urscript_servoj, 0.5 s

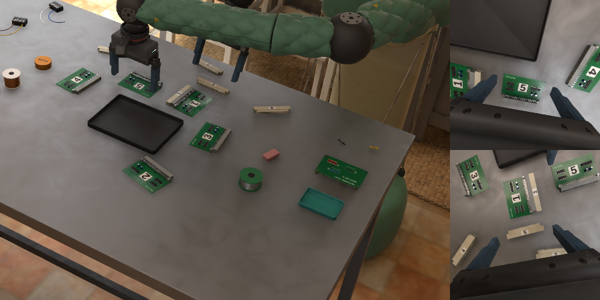R joints 97 55 -105 133 -115 77 -98, 637 -200 57, 37 0 -93, 0 -100 0, 110. L joints 87 -9 -91 64 88 -88 -104, 790 -345 40, -2 0 -100, 5 -100 0, 110. Torso joints 606. Camera 2033 610 1153, -67 -36 -65, -54 83 10
servoj([1.7014, 0.9671, -1.8319, 2.3217, -2.0079, 1.3413, -1.7190]) # right
rq_move(0) # right
servoj([1.5185, -0.1507, -1.5930, 1.1160, 1.5400, -1.5355, -1.8229]) # left
rq_move(0) # left
set_torso([0.606])

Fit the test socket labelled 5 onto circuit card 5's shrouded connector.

servoj([1.6858, 0.9637, -1.8392, 2.3150, -2.0326, 1.3200, -1.7477]) # right
